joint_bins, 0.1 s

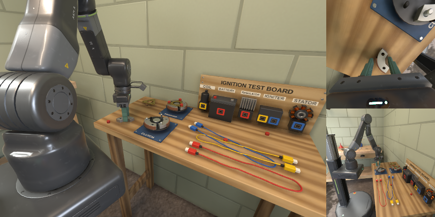R joints -39 41 115 1 24 80, 367 168 20, 0 0 -100, -66 -75 0, 42. Torso joints 475. Camera 39 -382 354, 66 62 -43, 69 -72 1

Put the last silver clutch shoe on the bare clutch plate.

128 128 128 128 129 128 4 128
